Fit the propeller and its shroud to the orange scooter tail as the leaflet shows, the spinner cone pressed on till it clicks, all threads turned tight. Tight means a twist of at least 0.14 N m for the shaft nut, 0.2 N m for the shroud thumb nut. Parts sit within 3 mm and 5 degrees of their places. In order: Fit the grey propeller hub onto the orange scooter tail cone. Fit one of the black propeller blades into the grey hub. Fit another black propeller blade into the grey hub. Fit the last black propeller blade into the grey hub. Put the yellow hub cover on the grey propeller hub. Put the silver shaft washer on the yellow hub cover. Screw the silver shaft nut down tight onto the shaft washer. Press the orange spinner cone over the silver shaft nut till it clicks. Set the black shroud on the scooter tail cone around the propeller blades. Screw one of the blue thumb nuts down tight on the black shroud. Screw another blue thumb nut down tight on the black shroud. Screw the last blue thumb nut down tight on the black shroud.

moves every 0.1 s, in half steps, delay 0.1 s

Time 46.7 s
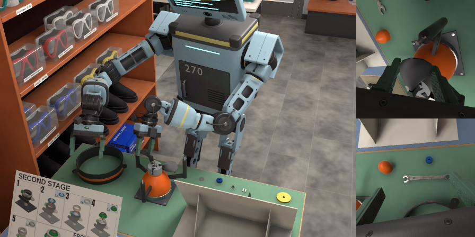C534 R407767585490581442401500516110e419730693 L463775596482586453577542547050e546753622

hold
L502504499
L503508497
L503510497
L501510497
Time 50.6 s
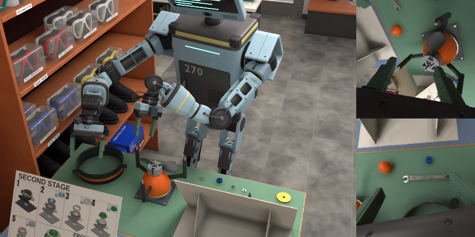C534 R407767585490581442401500516110e419730693 L465751598481587454577542547064e541743618

Re517530495
Re523536493
Re525534492
Re526532490
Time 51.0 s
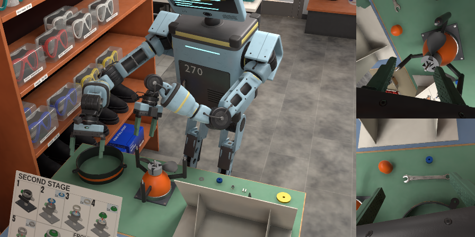C534 R407767585491581442401500516110e422735692 L465751598481587454577542547064e541744618

Re528532489
R500502500e530530488
Re531528485
Re535526484
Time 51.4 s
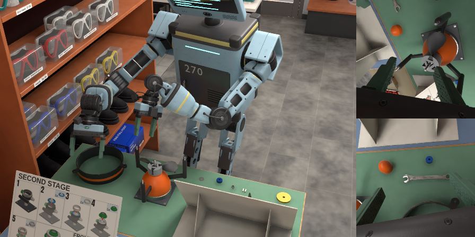C534 R407767585491581442401500516110e428742689 L465751598481587454577542547064e541743618

Re527520487
hold
hold
hold
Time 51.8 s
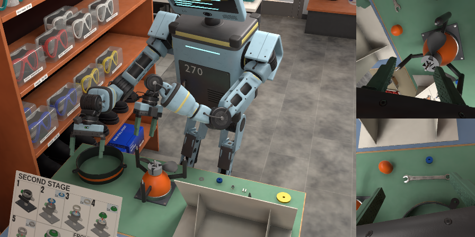C534 R407767585491581442401500516110e433746687 L465751598481587454577542547064e541743618

hold
B503498500
B512492501
B524484502
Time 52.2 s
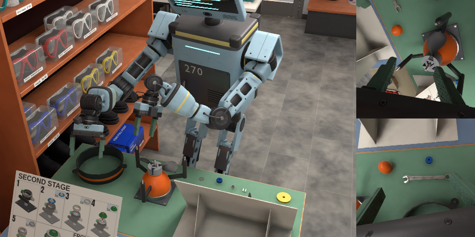C534 R407767584490581442401500516110e432746687 L464751598481587454577542547064e540743618

B535477503
B541473503
B541474503
B535478503
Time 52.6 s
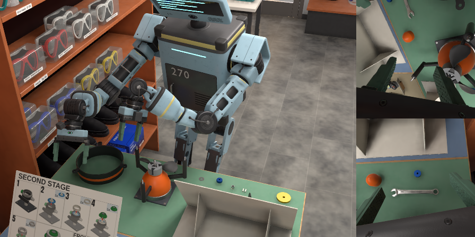C534 R390768575491581442401500515110e418745679 L447751588482587454577542548064e526743611

B524485502
B510493501
hold
hold
